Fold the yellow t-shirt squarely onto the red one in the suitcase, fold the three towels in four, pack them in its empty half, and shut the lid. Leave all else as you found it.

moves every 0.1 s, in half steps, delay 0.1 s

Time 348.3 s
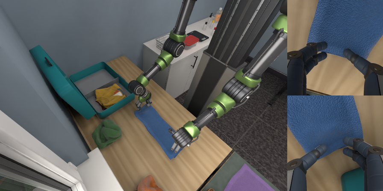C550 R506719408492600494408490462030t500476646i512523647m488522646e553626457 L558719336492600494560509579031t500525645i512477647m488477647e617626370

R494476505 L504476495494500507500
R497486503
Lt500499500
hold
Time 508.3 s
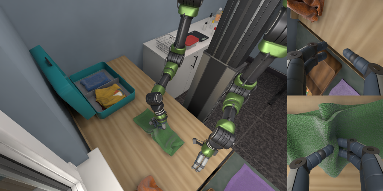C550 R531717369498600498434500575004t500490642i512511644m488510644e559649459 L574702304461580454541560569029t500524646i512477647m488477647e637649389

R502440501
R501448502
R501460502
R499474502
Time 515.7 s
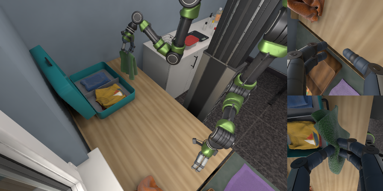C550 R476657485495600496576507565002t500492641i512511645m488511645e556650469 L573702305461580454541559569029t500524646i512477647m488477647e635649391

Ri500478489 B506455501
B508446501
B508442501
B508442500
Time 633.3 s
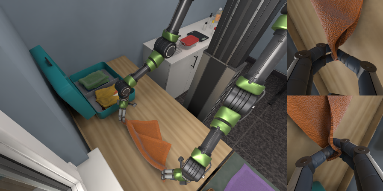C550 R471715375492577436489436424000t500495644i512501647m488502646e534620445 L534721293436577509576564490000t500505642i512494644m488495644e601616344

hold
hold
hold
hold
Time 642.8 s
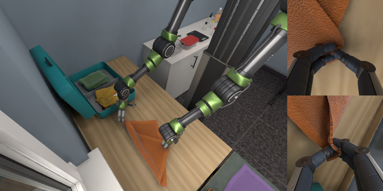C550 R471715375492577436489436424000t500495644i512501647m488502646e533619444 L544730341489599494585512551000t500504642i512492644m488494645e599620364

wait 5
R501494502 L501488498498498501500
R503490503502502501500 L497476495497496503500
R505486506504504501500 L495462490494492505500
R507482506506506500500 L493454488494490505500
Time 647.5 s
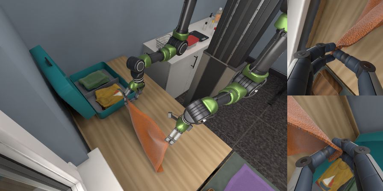C550 R481672386450577461420441486000t500495644i512502647m488502646e559627463 L536672326450577461534559573000t500504642i512493644m488495645e631627380

R515422513487500517500 L496422491487500517500
R515422513487500515500 L496422491487500515500
R513424512489500516500 L498424493489500516500
R513428512490500514500 L499428496490500514500
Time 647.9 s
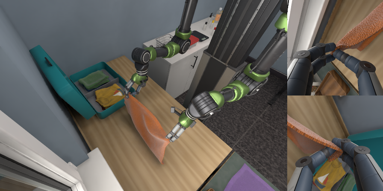C550 R483659387444570456425434490000t500495644i512502647m488502646e564627467 L535659324443570457529566569000t500504642i512493644m488495645e633627381

R511434512490500512500 L501436498490500512500
R510444509493500510500 L501444498493500509500
R507462506 L500462500
L500478500497500503500
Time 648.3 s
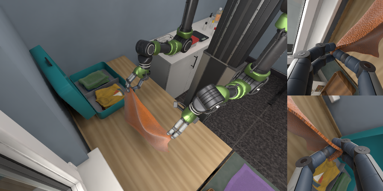C550 R485650389440565454430429493000t500495644i512502647m488502646e566627470 L535650323440565454525570566000t500504642i512493644m488495645e634627382

hold
hold
hold
R501498502498502499500
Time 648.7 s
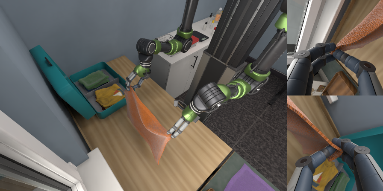C550 R485649389439565453430429493000t500495644i512502647m488502646e566627470 L535649323439564453525571566000t500504642i512493644m488495645e634627382

hold
hold
hold
hold
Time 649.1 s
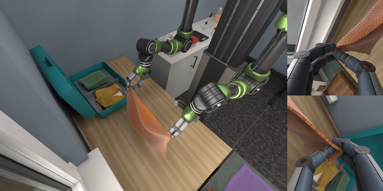C550 R484649389439565453430429494000t500495644i512502647m488502646e566627470 L535649323439564453525571566000t500504642i512493644m488495645e634627382

hold
hold
L503500503
hold
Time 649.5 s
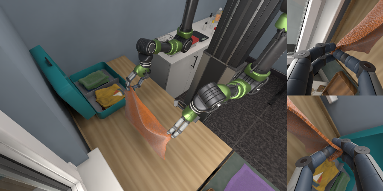C550 R484649389439565454430429494000t500495644i512502647m488502646e566627470 L535649323439564453525571566000t500504642i512493644m488495645e634627382

hold
hold
hold
hold
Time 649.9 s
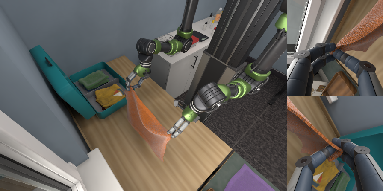C550 R484649389439565454430429494000t500495644i512502647m488502646e566627470 L535649323439564453525571566000t500504642i512493644m488495645e634627382

hold
hold
hold
hold
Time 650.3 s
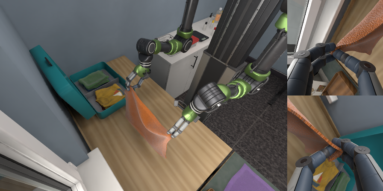C550 R484649389439565454430429494000t500495644i512502647m488502646e566627470 L535649323439564453525571566000t500504642i512493644m488495645e634627382

hold
hold
hold
hold
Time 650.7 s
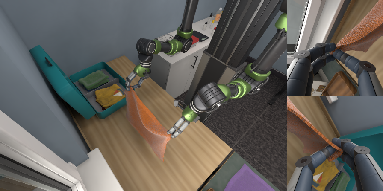C550 R484649389439565454430429494000t500495644i512502647m488502646e566627470 L535649323439564453525571566000t500504642i512493644m488495645e634627382

hold
hold
hold
hold
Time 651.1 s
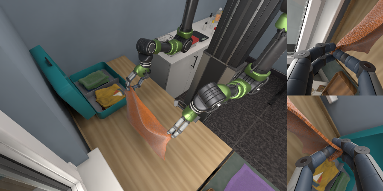C550 R484649389439565454430429494000t500495644i512502647m488502646e566627470 L535649323439564453525571566000t500504642i512493644m488495645e634627382

hold
hold
hold
hold
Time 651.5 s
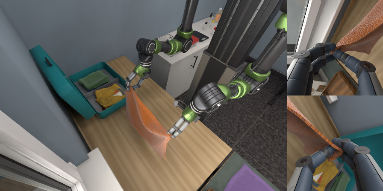C550 R484649389439565454430429494000t500495644i512502647m488502646e566627470 L535649323439564453525571566000t500504642i512493644m488495645e634627382

hold
hold
hold
hold
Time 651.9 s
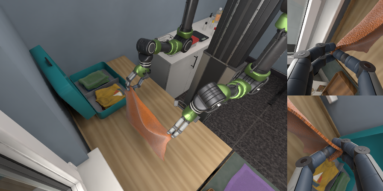C550 R484649389439565454430429494000t500495644i512502647m488502646e566627470 L535649323439564453525571566000t500504642i512493644m488495645e634627382

hold
hold
hold
hold
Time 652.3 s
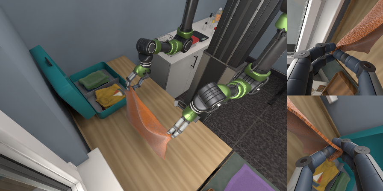C550 R484649389439565454430429494000t500495644i512502647m488502646e566627470 L535649323439564453525571566000t500504642i512493644m488495645e634627382

hold
hold
hold
hold
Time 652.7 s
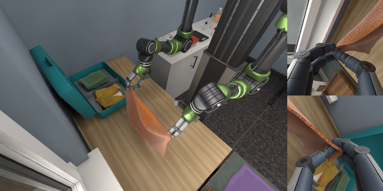C550 R484649389439565454430429494000t500495644i512502647m488502646e566627470 L535649323439564453525571566000t500504642i512493644m488495645e634627382

hold
hold
hold
hold
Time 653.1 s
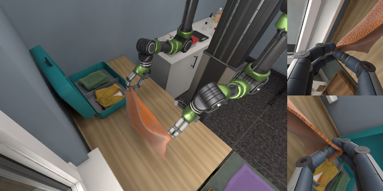C550 R484649389439565454430429494000t500495644i512502647m488502646e566627470 L535649323439564453525571566000t500504642i512493644m488495645e634627382

hold
R499512502 L501512498
R498528501 L501528496502500501500
R497546503501500498500 L503544497502500499500
R498556506 L505554497
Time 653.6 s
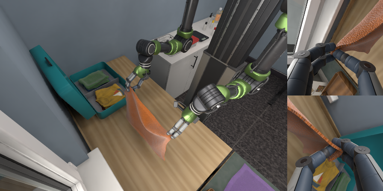C550 R484653389439565454429429494000t500495644i512502647m488502646e567627470 L535653323439565454525571566000t500504642i512493644m488495645e635627382

R502562509503500497500 L508562500503500497500
R507564512504500495500 L514566502504500495500
R516562517506500493500 L523564509507500491500
R522558523507500490500 L529560517507500490500
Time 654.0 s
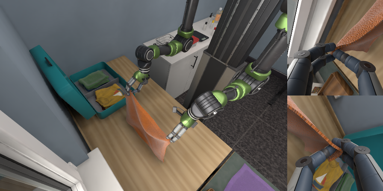C550 R484663390441567455428431492000t500495644i512502647m488502646e568626471 L536663323441567455527569568000t500504642i512493644m488495645e636626383

R533552530509500490500 L536552525508500488500
R540546534510500488500 L543546531508500488500
R549538539510500488500 L550538535508500488500
R553532540508500488500 L554532538509500490500
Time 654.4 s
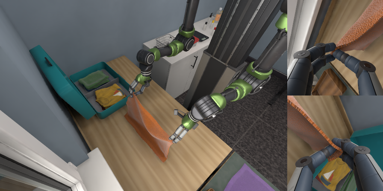C550 R490671395446573458424436489000t500495644i512502647m488502646e571626474 L543671327445573458531564571000t500504642i512493644m488495645e639626385

R554530543508500488500 L555528541509500490500
R554528543508500488500 L556528543510500488500
R556530543510500488500 L556530543510500488500
R554530543509500490500 L556530543510500488500
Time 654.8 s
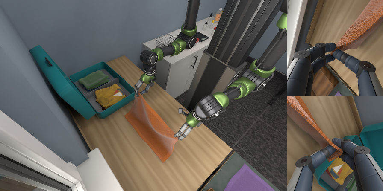C550 R499676402451578461420442486000t500495644i512502647m488502646e576625479 L551676334450578462535558574000t500504642i512493644m488495645e645625389

R555532541509500490500 L555532541507500490500
R555532541507500490500 L555534541508500488500
R555534541508500488500 L553534540508500488500
R555536541508500488500 L553536540510500488500
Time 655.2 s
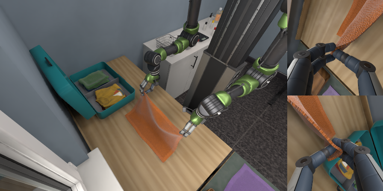C550 R507681408455582465417447483000t500495644i512502647m488502646e581623484 L560681340455582465538553576000t500504642i512493644m488495645e651623392

R551538540510500488500 L551538540510500488500
R549542539510500488500 L549540539509500490500
R544544536510500488500 L546544536510500488500
R543550533510502488500 L543550533510500488500
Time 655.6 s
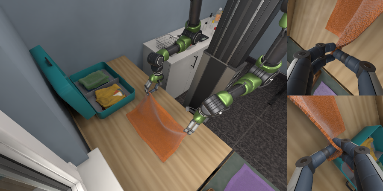C550 R515688415460587469414454481000t500495644i512502647m488502646e584622487 L568688346460586470541546578000t500504642i512493644m488495645e655622395

R538552528510502488500 L537552529510500488500
R534552526510500488500 L534554526508500488500
R529548523507500490500 L529550523507500490500
R524542519505500491500 L524542517507500491500
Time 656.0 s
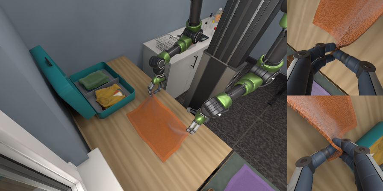C550 R521696419466590474411460479000t500495644i512503648m488502646e585621488 L573696351466590474544540580000t500504642i512493644m488495645e656621396

R517528513 L517528513
L510514507
hold
hold
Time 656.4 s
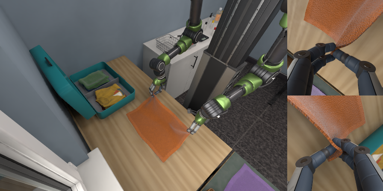C550 R523700421468591475410462479000t500495644i512503648m488502646e586621488 L576700352468591476545537581000t500504642i512493644m488495645e657621396

hold
R500500500
hold
L498500499
R500502500
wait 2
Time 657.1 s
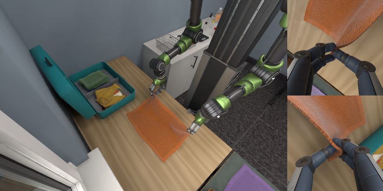C550 R523700420468591475410462479000t500495644i512503648m488502646e585621488 L575700352468591476545537581000t500504642i512493644m488495645e656621396

R500500500
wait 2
R491498493502500499500 L492498491
R483498487 L482498484501500498500
R471498477503502497500 L470498475501500496500
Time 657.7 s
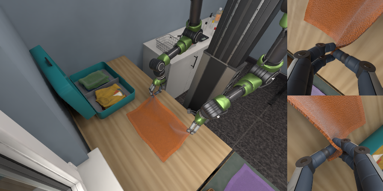C550 R522700420468592475410463478000t500495644i512503648m488502646e584622487 L574700351468591476545537581000t500504642i512493644m488495645e655622395

R464498473504502495500 L461500470504502495500
R457498467504502495500 L454498466504502495500
R456498466504502493500 L452498463504502493500
R456500466504502493500 L452500463504502493500
